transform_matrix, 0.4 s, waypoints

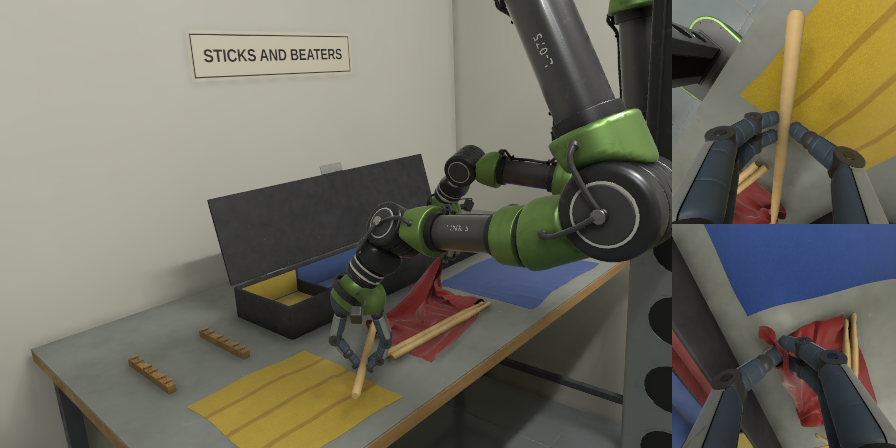R 442 -186 897, 0 0 -100, -98 17 0, 0, tips 0 -7 145, 12 3 147, -12 2 146. L 301 250 857, 0 -1 -100, 80 60 -1, 9, tips 0 13 145, 12 -13 146, -12 -13 147. Base. Camera -289 822 1295, 72 -65 -24, -68 -73 -8
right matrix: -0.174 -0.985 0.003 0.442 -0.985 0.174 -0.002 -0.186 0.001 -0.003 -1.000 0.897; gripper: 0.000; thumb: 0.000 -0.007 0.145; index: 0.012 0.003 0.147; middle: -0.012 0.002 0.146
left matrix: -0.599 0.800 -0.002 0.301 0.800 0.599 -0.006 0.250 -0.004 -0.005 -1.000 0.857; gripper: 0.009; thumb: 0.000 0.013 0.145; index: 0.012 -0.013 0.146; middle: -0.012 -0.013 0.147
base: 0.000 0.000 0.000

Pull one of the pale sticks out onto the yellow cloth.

right matrix: -0.174 -0.985 0.002 0.442 -0.985 0.174 -0.001 -0.186 0.001 -0.002 -1.000 0.897; thumb: 0.000 0.022 0.127; index: 0.012 -0.022 0.133; middle: -0.012 -0.020 0.133
left matrix: -0.909 0.416 -0.002 0.311 0.416 0.909 -0.001 0.309 0.002 -0.002 -1.000 0.857; gripper: 0.000; thumb: 0.000 0.004 0.141; index: 0.012 -0.004 0.143; middle: -0.012 -0.005 0.144
